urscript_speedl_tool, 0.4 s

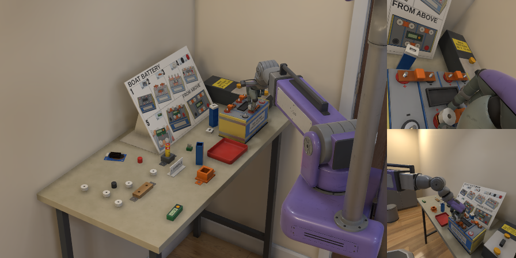R 232 1111 2085, 0 100 0, -21 0 98, 3, tips 16 34 122, 15 70 123, 7 32 70, -8 28 64, -18 30 56. Base. Camera 1245, 0 50 86, 100 0 0

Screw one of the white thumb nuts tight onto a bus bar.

speedl(in_tool([0.000, 0.000, -0.002, 0.00, 0.00, 0.00]), a=5)
rq_move(219)
set_thumb([-0.001, -0.022, 0.000])
set_index([-0.001, 0.007, 0.000])
set_middle([0.000, 0.006, 0.025])
set_ring([0.001, 0.002, 0.016])
set_little([0.002, 0.001, 0.018])
set_base([0.000, 0.000, 0.000])
